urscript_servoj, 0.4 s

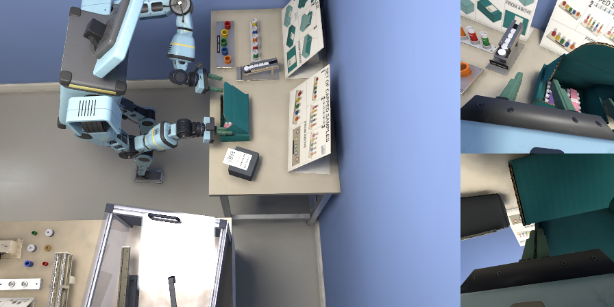R joints 26 -2 -7 117 -9 -44 6, 580 -200 900, 97 2 -26, -2 100 -1, 3. L joints 120 10 -120 113 -154 90 128, 541 28 936, 88 5 -46, 11 -99 9, 58. Torso joints 429. Base. Camera 656 -1003 2686, -4 36 -93, 100 -1 -5
servoj([0.4537, -0.0393, -0.1247, 2.0367, -0.1603, -0.7690, 0.0972]) # right
rq_move(249) # right
servoj([2.0933, 0.1752, -2.0882, 1.9734, -2.6937, 1.5724, 2.2388]) # left
rq_move(121) # left
set_torso([0.429])
set_base([0.000, 0.000, 0.0000])

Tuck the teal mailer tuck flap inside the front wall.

servoj([0.4500, -0.0391, -0.1234, 2.0327, -0.1577, -0.7616, 0.0998]) # right
rq_move(245) # right
servoj([2.1203, 0.2613, -1.8446, 1.9782, -2.3753, 1.6540, 2.3299]) # left
set_torso([0.431])
